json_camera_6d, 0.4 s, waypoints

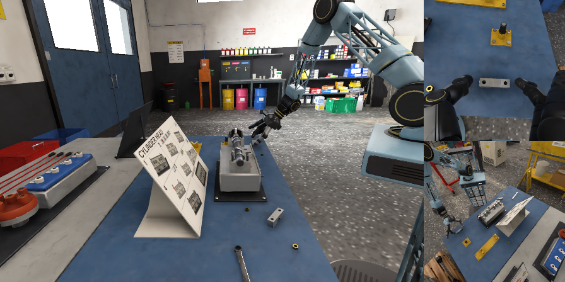R 258 -17 1289, -64 71 29, 3 -36 93, 90, tips 0 -58 176, 30 123 158, 0 55 178, -30 124 158. Base. Camera 465, -3 -94 -33
{"arm": {"position": [0.258, -0.017, 1.289], "rotation": [-0.766, -0.609, -0.205, 0.032, -0.355, 0.934], "gripper": 0.090, "thumb": [0.000, -0.058, 0.176], "index": [0.030, 0.123, 0.158], "middle": [0.000, 0.055, 0.178], "ring": [-0.030, 0.124, 0.158]}, "base": [0.000, 0.000, 0.000]}

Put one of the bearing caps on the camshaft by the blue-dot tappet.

{"arm": {"position": [0.257, 0.001, 1.297], "rotation": [-0.766, -0.609, -0.206, 0.033, -0.356, 0.934], "gripper": 0.090, "thumb": [0.000, -0.059, 0.176], "index": [0.030, 0.125, 0.157], "middle": [0.000, 0.055, 0.178], "ring": [-0.030, 0.126, 0.157]}, "base": [0.000, 0.000, 0.000]}
